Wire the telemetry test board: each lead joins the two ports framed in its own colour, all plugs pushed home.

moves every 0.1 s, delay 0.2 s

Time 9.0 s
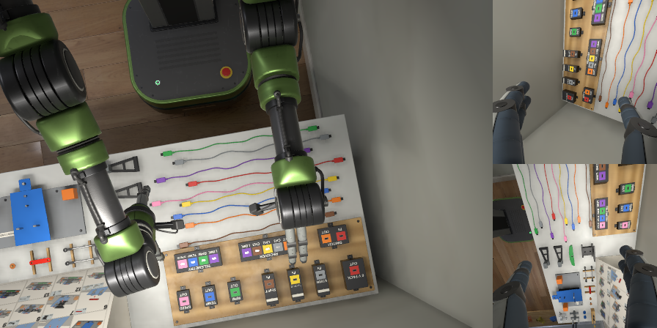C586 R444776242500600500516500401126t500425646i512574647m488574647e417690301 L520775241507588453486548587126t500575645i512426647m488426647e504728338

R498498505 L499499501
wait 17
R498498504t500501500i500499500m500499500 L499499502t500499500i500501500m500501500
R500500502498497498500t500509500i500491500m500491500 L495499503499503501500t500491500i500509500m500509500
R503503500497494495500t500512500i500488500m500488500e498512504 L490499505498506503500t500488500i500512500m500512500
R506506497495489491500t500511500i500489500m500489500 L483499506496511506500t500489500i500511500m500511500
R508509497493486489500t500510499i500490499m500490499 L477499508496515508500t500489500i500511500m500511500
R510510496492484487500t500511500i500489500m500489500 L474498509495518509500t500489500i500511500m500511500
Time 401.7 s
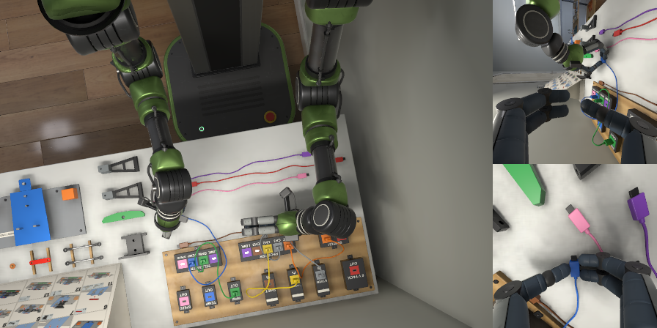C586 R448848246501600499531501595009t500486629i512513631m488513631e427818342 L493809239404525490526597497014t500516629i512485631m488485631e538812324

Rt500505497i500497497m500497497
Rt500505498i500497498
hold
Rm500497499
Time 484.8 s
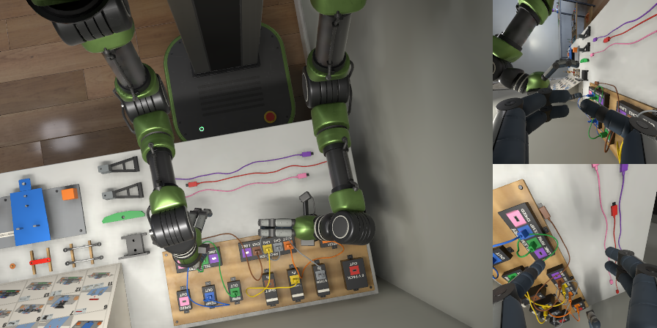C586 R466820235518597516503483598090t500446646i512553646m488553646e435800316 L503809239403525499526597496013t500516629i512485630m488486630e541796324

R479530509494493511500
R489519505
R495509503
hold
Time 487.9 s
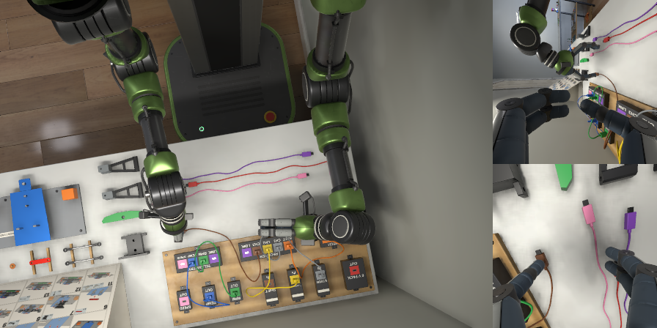C586 R451841248499600507496493600090t500446645i512553646m488553646e427802343 L503809239403526498526597496013t500516629i512485630m488486630e541796324

R499490491498500499500i500486488m500486488
R500495488i500487488m500487488
R499498487497500500500i500488491m500489491
R499500487t500499500i500490495m500490495
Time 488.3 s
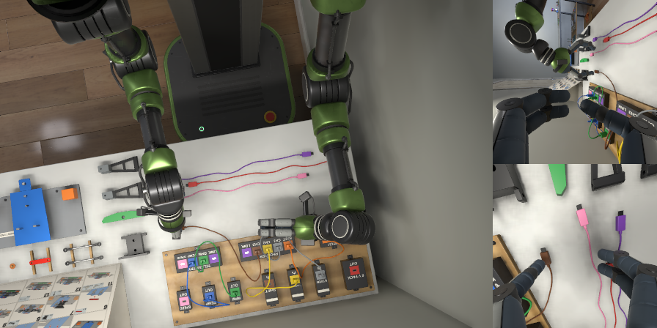C586 R450838248500600507496493600076t500446646i512539640m488538640e427802343 L503809239403526498526597496013t500516629i512485630m488486630e541796324

R499500487497500500500i500491498m500491498
R499501487497500500500i500494499m500494499
R499500487497500500500i500495500m500495500
R499500487497500500500i500499500m500499500
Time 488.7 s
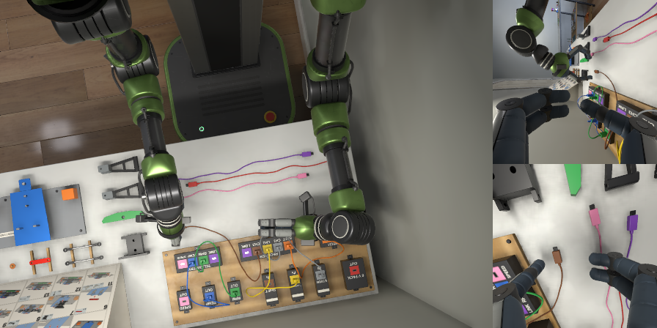C586 R450838244500600504496496600063t500445646i512525631m488525631e428802340 L503809239403526498526597496013t500516629i512485630m488486630e541796324

R499500489t500513500i500495498m500495498
R499500492498500500500t500502500i500497500m500497500
Rt500509498
Rt500511489
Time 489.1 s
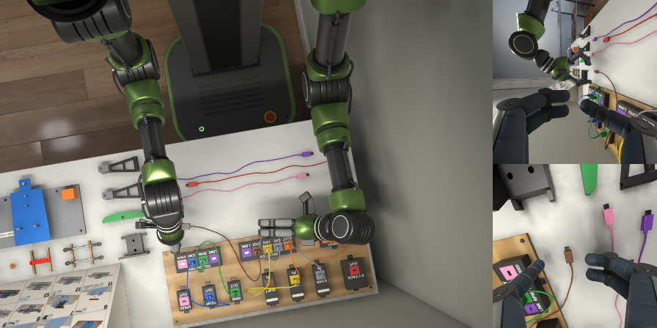C586 R450838239500600501496499600057t500447646i512521630m488521630e428802337 L503809239403526498526597496013t500516629i512485630m488486630e541796324

Rt500511490
Rt500513486
Rt500511491
Rt500511494
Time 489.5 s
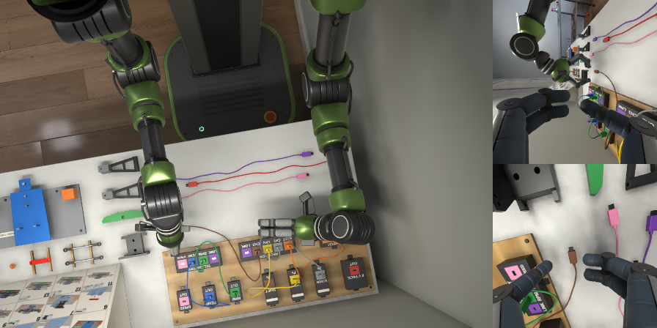C586 R450838238500600500496500600041t500461639i512519630m488519631e428802337 L503809239403526498526597496013t500516629i512485630m488486630e541796324

Rt500510498
Rt500506499
Rt500506500
Rt500504498i500497499m500497499
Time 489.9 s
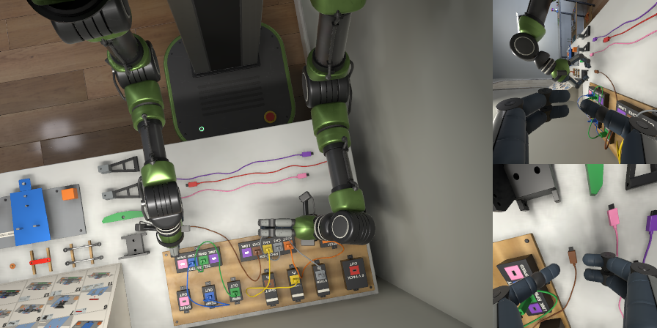C586 R450838238500600500496500600029t500473630i512519630m488519631e428802337 L503809239403526498526597496013t500516629i512485630m488486630e541796324

R501504500t500512493i500491496m500491496
R502513498t500503499i500498500m500498500
R502519497t500500502i500503501m500502501
R501522498i500505502m500505502
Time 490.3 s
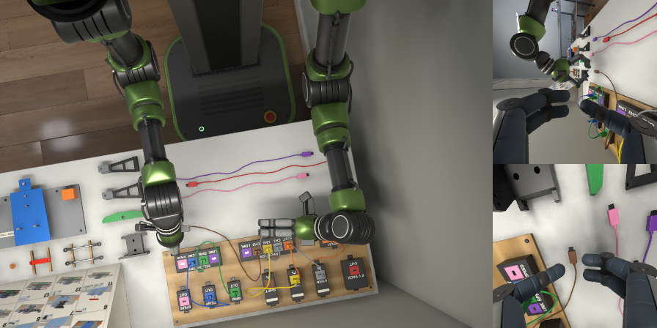C586 R450839238500600500496500600019t500480628i512516630m488516630e428802337 L503809239403526498526597496013t500516629i512485630m488486630e541796324

R501519499
R500516500
R500511501
R500506501
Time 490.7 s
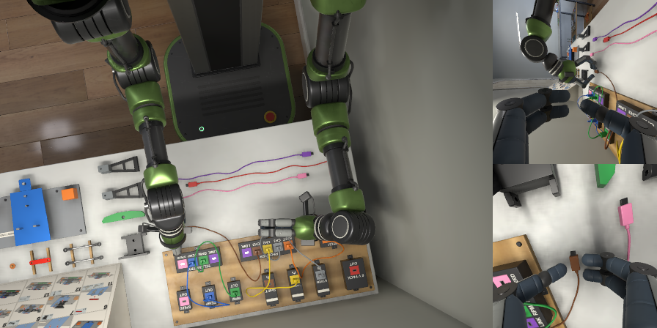C586 R450845237500600500496500600020t500481629i512517630m488517630e428802337 L503809239403526498526597496013t500516629i512485630m488486630e541796324

hold
hold
Rt500504501i500495500m500495500
hold
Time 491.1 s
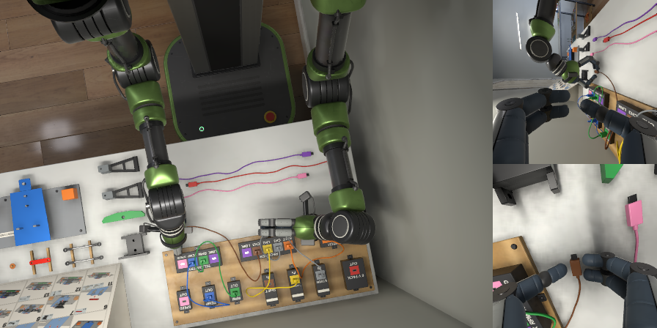C586 R451848236500600499496501600020t500481629i512518630m488518630e428802337 L503809239403526498526597496013t500516629i512485630m488486630e541796324

Rt500504501m500495500
Rt500504501i500495500m500495500
Rt500504501i500495500m500495500
Rt500499501i500500501m500499500
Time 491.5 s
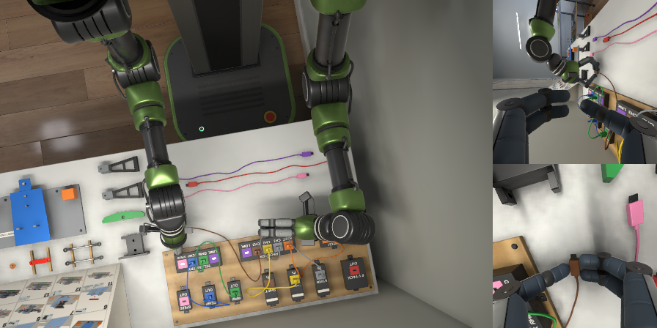C586 R451848236500600499496501600011t500485629i512514630m488514631e428802337 L503809239403526498526597496013t500516629i512485630m488486630e541796324

Rt500501499i500499499m500499499
Rt500503498i500498498m500497498
Rt500505497i500496497m500496497
Ri500497498
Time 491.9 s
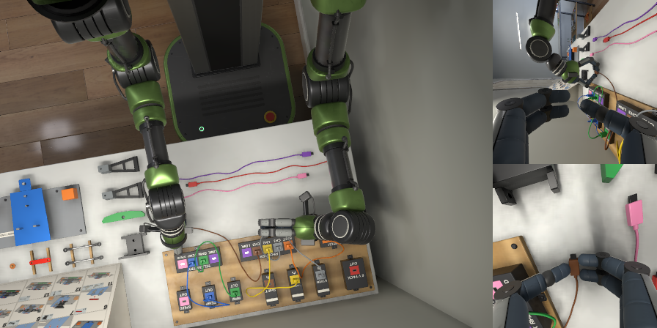C586 R451848236500600499496501600010t500486629i512513631m488513631e428802337 L503809239403526498526597496013t500516629i512485630m488486630e541796324

Ri500497498
Rt500504499
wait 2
R500499502t500506498i500495498m500495498
R500496502t500508496i500494497m500494497
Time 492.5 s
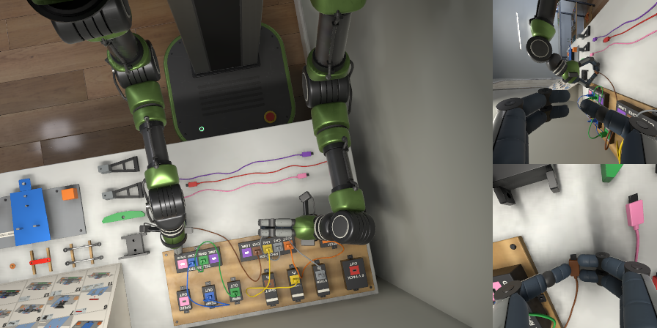C586 R451848236500600500496500600009t500487628i512512630m488512630e428802337 L503809239403526498526597496013t500516629i512485630m488486630e541796324

R500489502
R501480501499501499500i500493497m500493497
R503472501496504496500
R506467502494507493500
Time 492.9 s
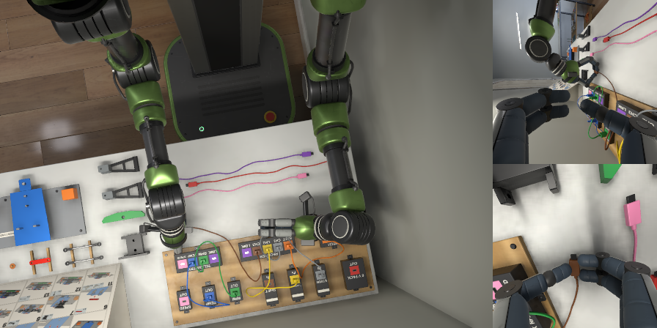C586 R451847237500600500496500600008t500487628i512512630m488512630e428803337 L503809239403526498526597496013t500516629i512485630m488486630e541796324

R509466504491510490500
R512467504489511488500
R513468504488512487500
R515470504487513487500
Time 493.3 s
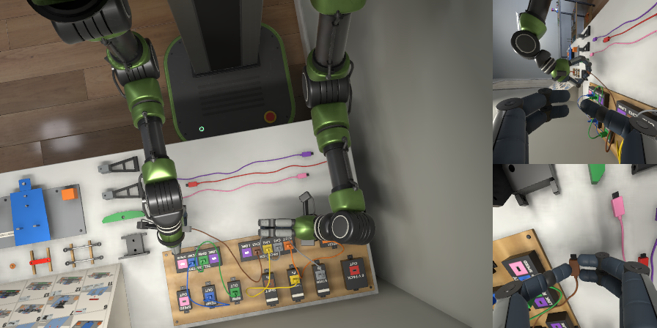C586 R452837237506600494503506600008t500487628i512512630m488512630e428802339 L503809239403526498526597496013t500516629i512485630m488486630e541796324

R519474505487513487500
R523479506487513487500
R527484506487513486500
R530487506487513486500
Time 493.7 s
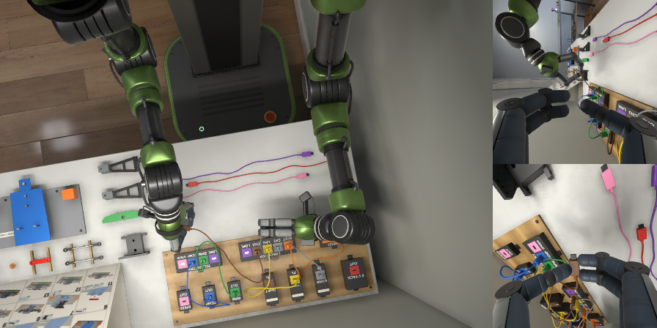C586 R458827238519596478520519596008t500487628i512512630m488512630e426802346 L503809239403526498526597496013t500516629i512485630m488486630e541796324

R532489506487513486500 L497500501
R533489506487513486500 L492502501
R533489506487513486500 L478506501
R531489506488512487500 L466509501
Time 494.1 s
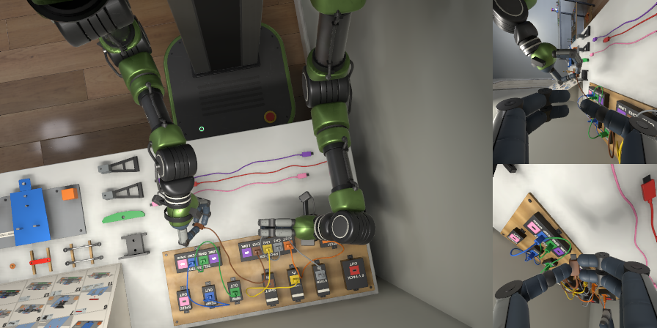C586 R468822239529587460538528588008t500487628i512512630m488512630e422801352 L503809239403526498526597496013t500516629i512485630m488486630e541796324

R524491505490509489500 L464509501
R517494504493506492500 L471507502
R509497502 L484504502
R504498502498502498500
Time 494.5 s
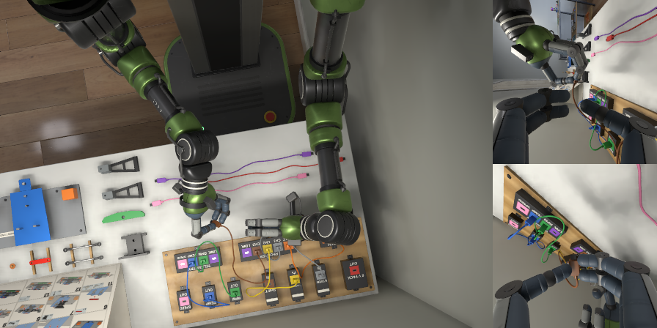C586 R478818240534576444554533578008t500487628i512512630m488512630e417801352 L494811239403526499526597496013t500516629i512485630m488486630e539796325

L498500501
R500499501
hold
Rt500507497i500493496m500493496
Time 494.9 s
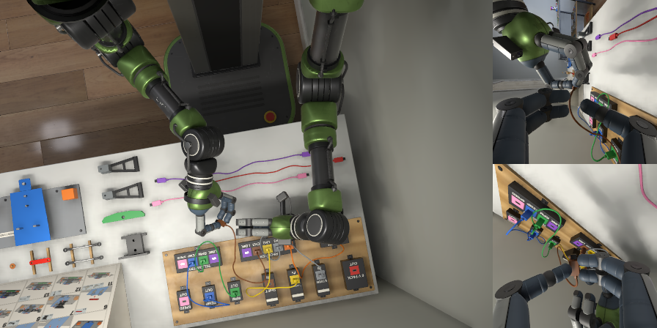C586 R480817241535572441558533575008t500487628i512512630m488512630e417801352 L490813239403526498526597496013t500516629i512485630m488486630e537797326

L496500501500499500500
L489503501502499500500
L481505502504498500500
L475506502506498500500
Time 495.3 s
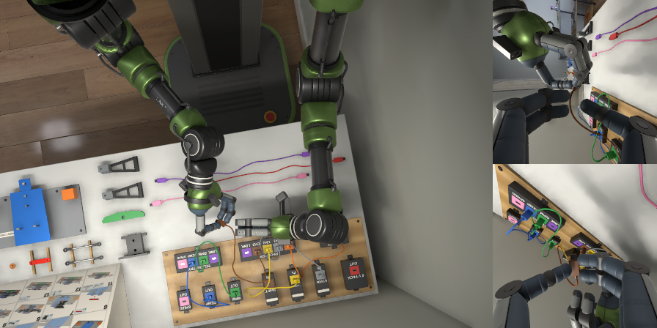C586 R480817241535572440558533575008t500487628i512512630m488512630e417801352 L489813239403526498526597496013t500516629i512485630m488486630e537797326

L475506502505498500500
L479505502
L486504501
hold
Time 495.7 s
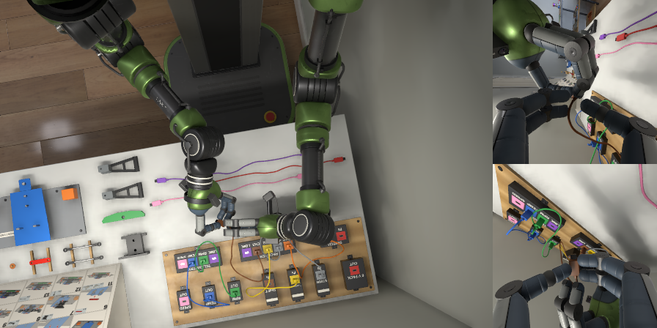C586 R480817241535572440558533575008t500487628i512512630m488512630e417801352 L482815239403526497526597502013t500516629i512485630m488486630e535797325

hold
hold
Lt500495500i500504500m500505500
hold
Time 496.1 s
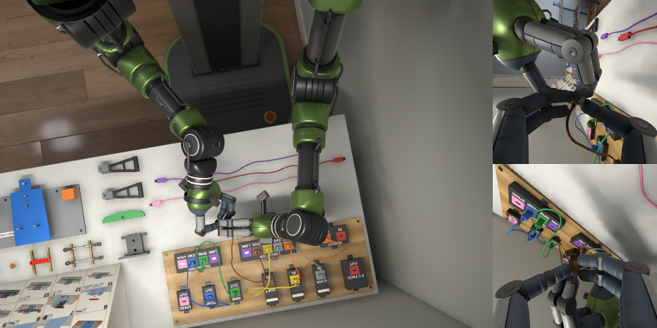C586 R480817241535572441558533575008t500487628i512512630m488512630e417801352 L479816239403526497526597503013t500516629i512485630m488486630e534797325

Lt500495500i500504501
Lt500495500i500504501m500505500
Lt500500499i500505500m500505500
Lt500501499i500505500m500505500
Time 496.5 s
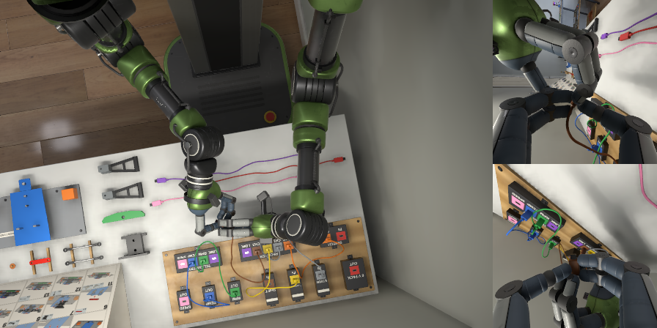C586 R480817241535572441558533575008t500487629i512512630m488512630e417801352 L479816239403526497526597503006t500512630i512488630m488490630e534797325

Li500505500m500504500
Li500505500
Lt500495497i500503498m500503498
Lt500484489i500510493m500510493
L499500501t500477480i500517487m500516487
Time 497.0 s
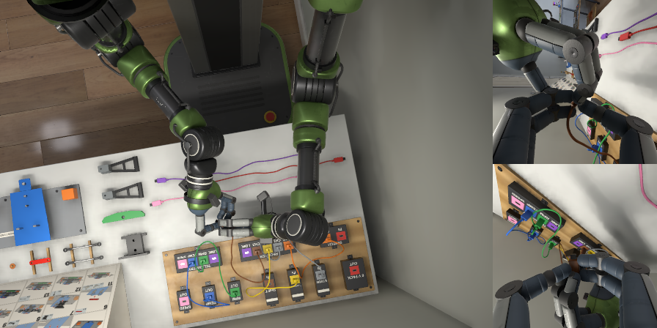C586 R480817241535572441558533575008t500487629i512512630m488512630e417801352 L479816239403526497526597503002t500513629i512492631m488495631e534797325

Lt500478481i500518487m500515488
Lt500483487i500518489m500510494
Rt500506497i500495497m500495497 Lt500486491i500517490m500506497
R500501501500499500500t500502499i500498499m500498499 Lt500484489i500519488m500507495
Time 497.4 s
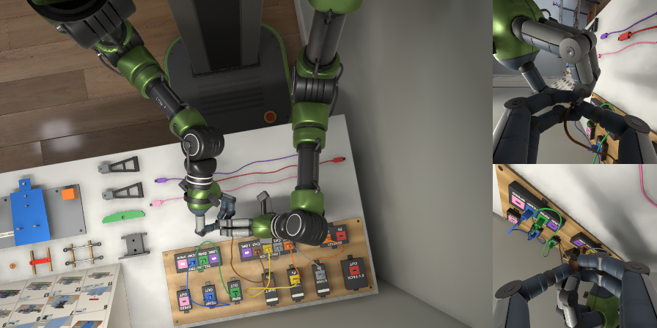C586 R480817241535572440558533575008t500487629i512512630m488512630e417801352 L479816239403526497526597503000t500508626i512491630m488503625e534797325

R500501501500498501500t500499500i500501500m500501500 Lt500482486i500521486m500509493
R499502501499492504500t500498500i500502500m500502500 Lt500480483i500522484m500511491
R498503500498487507500t500497500i500504500m500504500 Lt500481485i500522485m500510492
R497504500497482508500 Lt500483489i500520487m500507495
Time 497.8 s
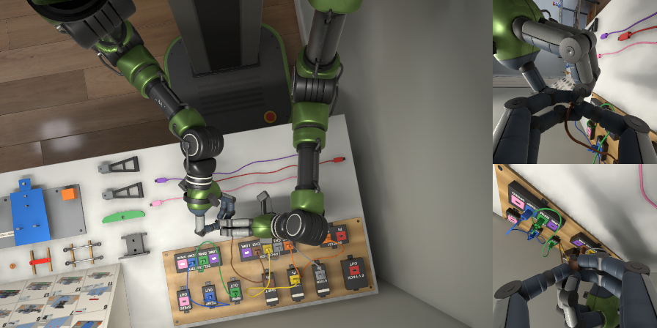C586 R480817241536572441557533575009t500486629i512512630m488512630e417801352 L479816239403526497526597503000t500508626i512491630m488503626e534797326

R496504500497479509500 Lt500486492i500518489m500505497
R495503500497478509500 Lt500490495i500516490m500502498
R495503500497478509500 Lt500493497i500514491m500501499
R496502499497480508500
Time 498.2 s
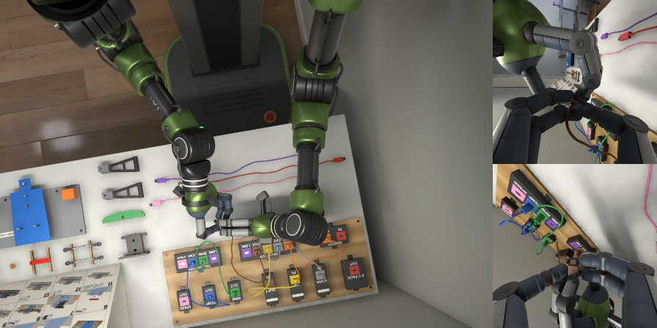C586 R480819241540574446539539583016t500483629i512515630m488516630e416800355 L479816239403526497526597503000t500507627i512491631m488504626e534797325

R496501499497483507500i500501500m500501500 Lt500492496i500515490m500503498
R498500500498489505500
Rt500499500
R500500501499498501500
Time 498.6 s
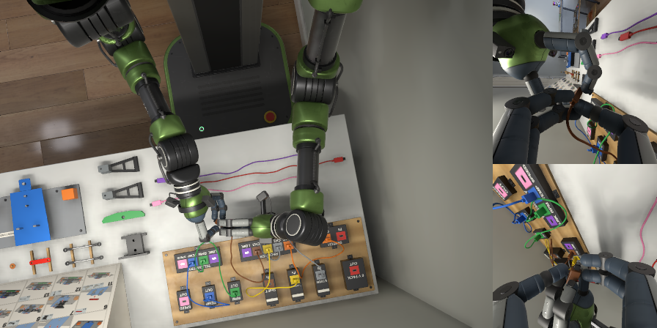C586 R478820240545577454515544588016t500483629i512516630m488516630e418800358 L479816239403526497526597503000t500507628i512491631m488502627e534797325

Rt500504500i500496500m500496500
Rm500495500
hold
Rt500505500i500496500m500495500
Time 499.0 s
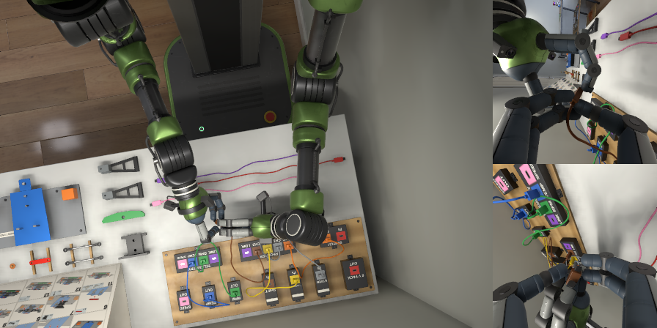C586 R478820240545577455509546588017t500482629i512516630m488516630e419800358 L479816239403526497526597503000t500508628i512491631m488502627e534797325

Rt500504498i500497499m500497499
Rt500513491i500491495m500490494
Rt500519484i500486491m500484489 Lt500492496i500516489m500504498
Rt500516487i500489493m500486491
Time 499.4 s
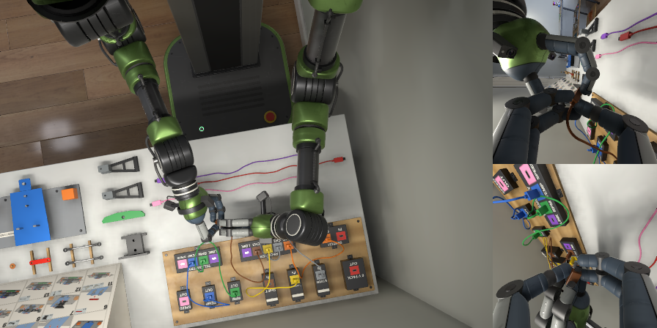C586 R478820240545577455509546588007t500488629i512511630m488512631e419800358 L479816239403526497526597503000t500508628i512491631m488502627e534797325

Rt500514491i500493497m500485492 Lt500489494i500518487m500506496
Rt500511494i500500502m500487493 Lt500487491i500519485m500508494
Rt500509495i500502503m500488494 Lt500484489i500521483m500509493
Rt500508496i500503503 Lt500482487i500523482m500511492
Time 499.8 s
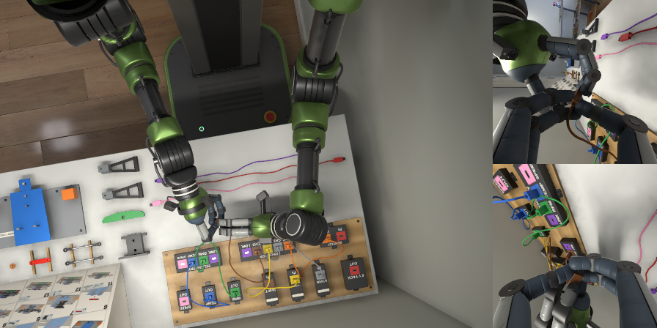C586 R478820240545577455509546588000t500492626i512502624m488512630e419800358 L479816239403526497526597503000t500508628i512491631m488502627e534797326

Rt500506496i500504502m500490495 Lt500480484i500525479m500512490
Rt500505498i500504502m500491496 Li500526478
Rt500504498m500492496 Lt500479484m500512490
Rt500503498i500503501
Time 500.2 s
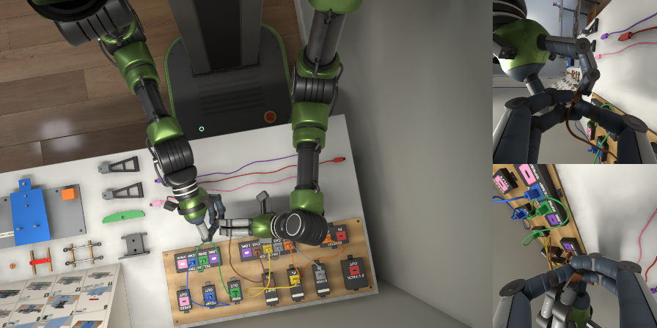C586 R478820240545577455509546588000t500491627i512504628m488512630e419800358 L479816239403526497526597503000t500507628i512491631m488504627e534797326

Rt500503498 Lt500482487i500525479m500510492
Ri500501500m500493496 Lt500485490i500523481m500507494
Lt500488494i500521484m500505496
Rt500502499m500497499 Lt500492497i500518486m500502498
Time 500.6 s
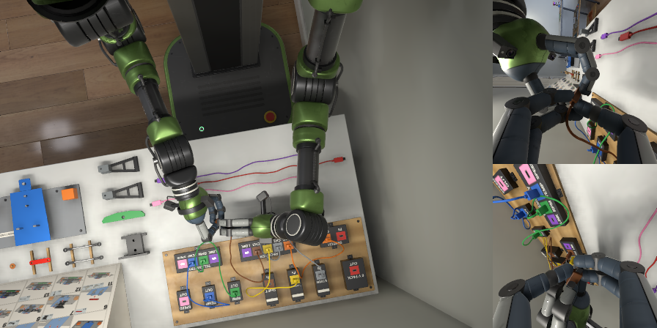C586 R478820240545577455509546588003t500490628i512508629m488512630e419800358 L479816239403526497526597503000t500507627i512491632m488505626e534797326

Rt500499500m500501500 Lt500493497m500502498
Rt500498500i500502500m500502500
Rt500497500i500503500m500503500
R500499501t500496500i500505500m500504500
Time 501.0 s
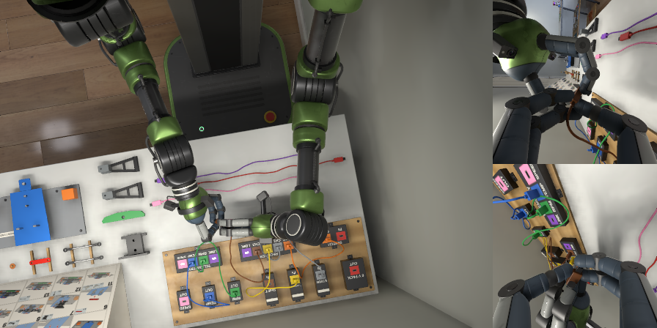C586 R478820240545577455509546588004t500489628i512508629m488513630e419800358 L479816239403526497526597503000t500507628i512491631m488503627e534797326

Rt500494501i500508501m500506500
Rm500503500
Ri500505501
hold
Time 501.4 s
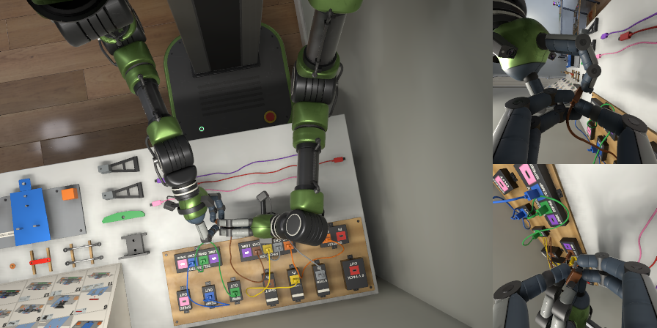C586 R478820240545577455509546588013t500485629i512513629m488517631e419800358 L479816239403526497526597503000t500507628i512491631m488503627e534797325

R500499501t500499500
R498495504
R494489507
R491483511
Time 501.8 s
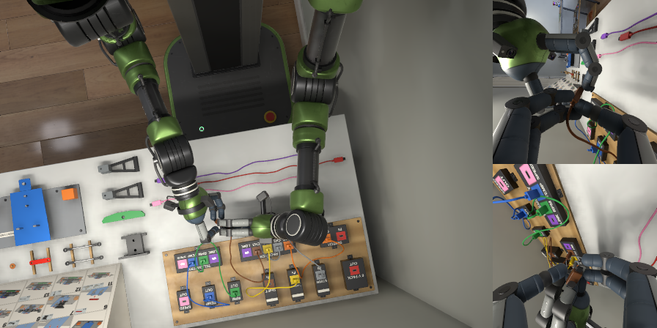C586 R478820240545577455509546588019t500481629i512517630m488518631e419800358 L479816239403526497526597503000t500507628i512491631m488503627e534797325

R489480513
R491484511
R494490506
hold
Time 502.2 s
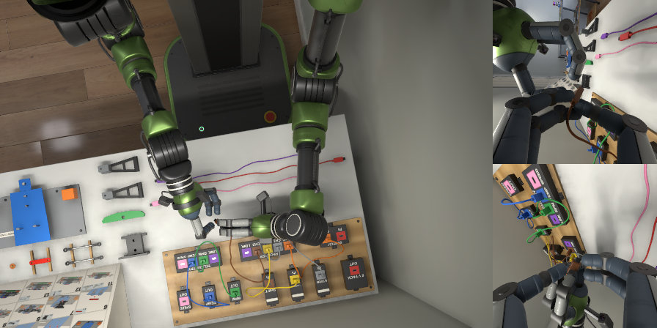C586 R475815243545577455509546588020t500481629i512517630m488518631e418799361 L479816239403526497526597503000t500507628i512491631m488503627e534797325

hold
hold
hold
hold
R502503498505499499500
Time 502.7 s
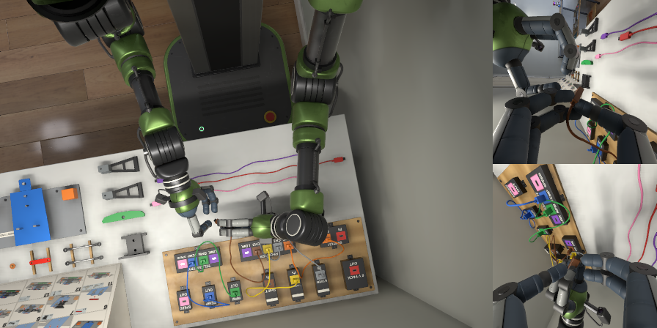C586 R474813244545577455509546588020t500481629i512517630m488518631e418799362 L479816239403526497526597503000t500507628i512491631m488503627e534797325

R504506495510498498500 Lt500493497i500518485
R507510492513498497500
R508512492514498497500
R508513493510498498500
R507511495
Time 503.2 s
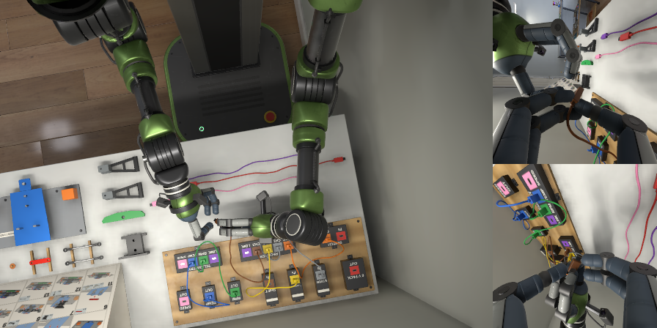C586 R475815243547580463509538592020t500481629i512517630m488518631e421800358 L479816239403526497526597503000t500508629i512491631m488503627e534797325

R505508498 L500499502
hold
hold
Rt500504500i500496500m500496500
